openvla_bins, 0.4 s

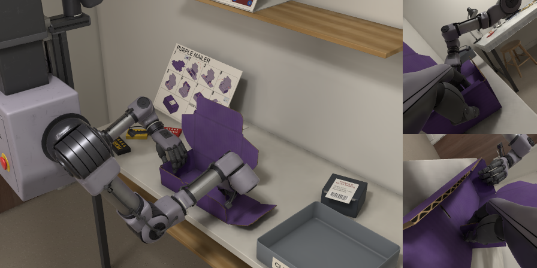R 103 208 1834, 29 56 78, -68 -45 58, 4, tips 15 47 125, 22 59 124, 5 73 122, -13 70 122, -33 72 109. L -105 119 1926, 21 95 24, -65 -5 76, 20, tips 15 -30 125, 23 -72 127, 5 -58 126, -12 -64 121, -33 -69 109. Base. Camera 1872, -2 -87 -50

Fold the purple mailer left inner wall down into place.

128 128 128 128 128 128 0 128 128 128 128 128 128 128 128 128 128 128 128 128 128 128 128 128 128 128 128 128 84 128 128 128 130 109 125 128 128 128 128 130 129 128 127 128 128 128 128
